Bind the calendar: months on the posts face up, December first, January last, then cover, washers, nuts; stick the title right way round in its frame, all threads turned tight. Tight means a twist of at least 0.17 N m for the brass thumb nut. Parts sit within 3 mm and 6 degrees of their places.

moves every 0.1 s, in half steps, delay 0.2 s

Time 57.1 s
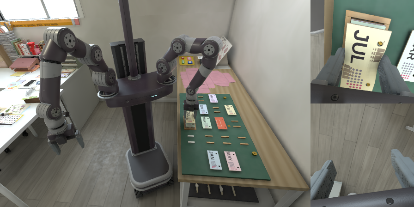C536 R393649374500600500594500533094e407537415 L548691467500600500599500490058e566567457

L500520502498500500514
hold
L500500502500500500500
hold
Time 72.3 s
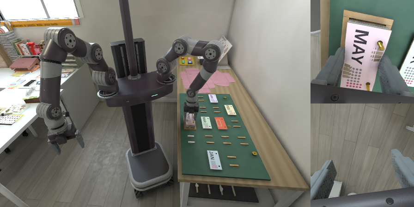C536 R393649374500600500594500533094e407537415 L549695467500600500599500490072e568571456

hold
hold
L500484500
L501468504
L509450514
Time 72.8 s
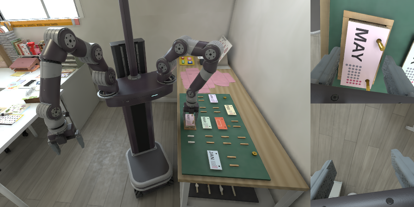C536 R393649374500600500594500533094e407537415 L549694467500600500599500490072e567569456

L523442530
L543462554
L559486573
L567498581
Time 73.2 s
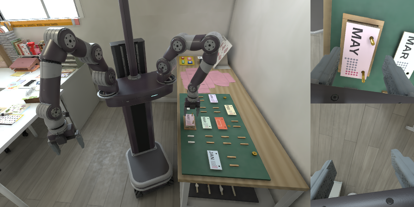C536 R392649374500600500594500533094e407537415 L552684471500600500599500489072e568557469

L567500581
L567502581
L567504581
L569508579
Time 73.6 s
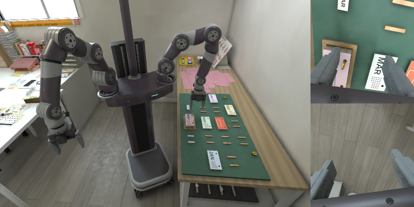C536 R393649374500600500594500533094e407538415 L567683488500600499599500489072e572556491

L569512579
L569514579
L567514579
L565514580
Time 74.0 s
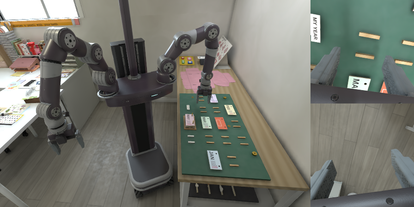C536 R393649374500600500594500533094e407538415 L582685505500600500599500489072e574559505

L567514579500500498500
L567514579
L565512578
L559510571
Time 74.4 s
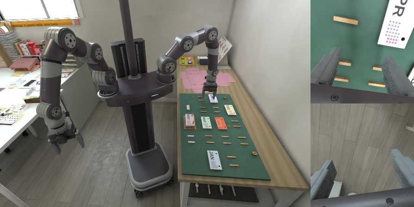C536 R393649374500600500594500533094e407538415 L597689522500600499599500490072e576566516

L548510557
L531506538
L519502522
L508500510
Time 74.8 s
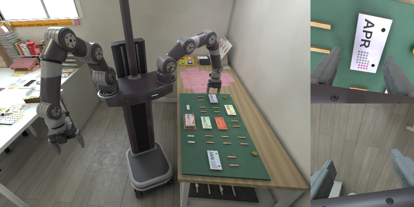C536 R393649374500600500594500533094e407538415 L609691535500600499599500490072e578573522

hold
hold
hold
hold
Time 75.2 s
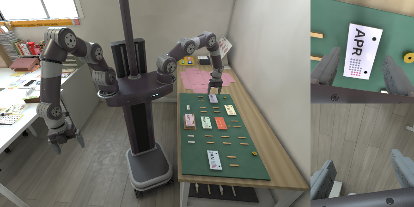C536 R393649374500600500594500533094e407537415 L611692537500600500599500490072e578574523

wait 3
L496514493
L495532489
L498538490
L498538492
L499524496
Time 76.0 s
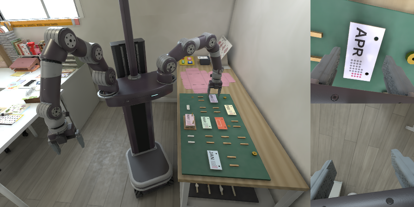C536 R393649374500600500594500533094e407537415 L610696536500600500599500490072e579579522

L500508498500500500486
hold
L498498498
L498498498500500498497
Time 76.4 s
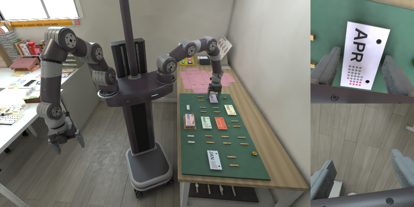C536 R393649374500600500594500533094e407537415 L610701535500600500599500490059e580582522

hold
L498498500500500500500
L498496498
L498482498
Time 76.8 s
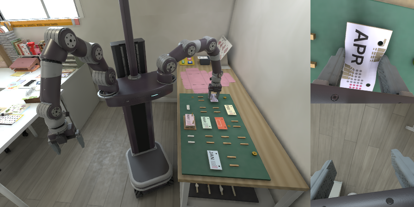C536 R393649374500600500594500533094e407537415 L610701535500600500599500490056e580582522

L492466494
L473456469500500500503
L448458444
L433466429
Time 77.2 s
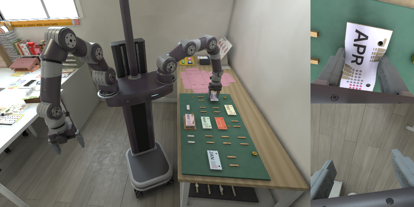C536 R393649374500600499594501533094e407537415 L609696533500600500599500490056e579575520

L427474420500500502497
L427480420
L426480418500500500509
L426480418
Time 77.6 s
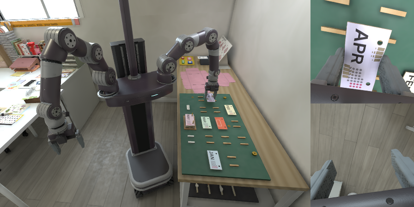C536 R393649374500600500594501533094e407537415 L595689518500600500599500490056e576564511

L424480419
L425482421
L426484418
L426490416
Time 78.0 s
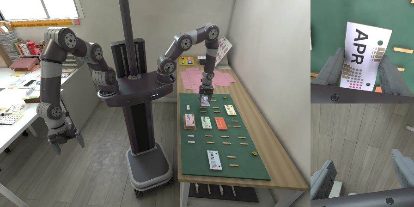C536 R393649374500600500594501533094e407537415 L579685500501600501599499490058e573557498

L424496417
L424500417
L426500416
L434504427
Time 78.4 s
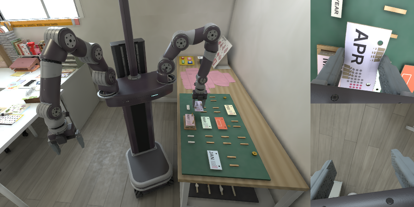C536 R393649374500600500594501533094e407537415 L562683482501600501599499490058e569556478

L444508441
L465514465
L486520485
L497514497
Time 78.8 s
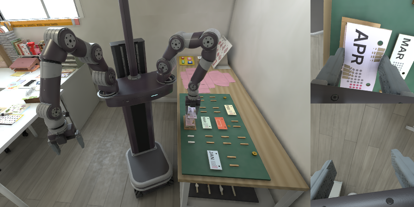C536 R392649373500600500594500533094e407537415 L549684468501600501599499490058e562560460

hold
hold
hold
L500504500
